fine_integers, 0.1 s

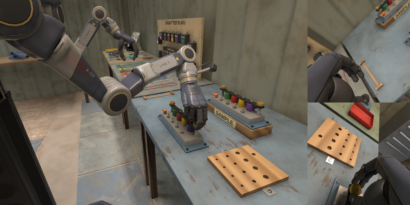R 502 -122 87, 0 0 -100, -16 -99 0, 16, tips 15 29 124, 24 59 125, 6 61 125, -10 43 56, -22 42 51. L 375 345 253, 0 0 -100, -98 17 0, 32, tips 15 -23 124, 23 -71 126, 6 -70 125, -10 -41 66, -21 -39 59. Base. Camera 192 -609 425, 28 87 -41, 94 -32 -5
50219,-12212,8664,-31307,2539,10,1635,1501,2906,12408,2367,5941,12511,585,6141,12536,-1018,4263,5575,-2211,4218,5086,37518,34519,25315,20179,-24071,12,3210,1475,-2336,12447,2337,-7091,12582,640,-7002,12528,-1022,-4072,6619,-2138,-3863,5941,0,0,0

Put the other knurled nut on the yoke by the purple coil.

50246,-12083,8768,-31308,2395,-6,144,1701,3606,12208,2267,5441,12311,585,5841,12336,-1068,4207,5606,-2173,4224,5101,37501,34540,25309,20173,-24060,-3,3196,1464,-2348,12447,2349,-7163,12582,642,-7053,12529,-1026,-4076,6637,-2105,-3866,5938,-4,-12,-2
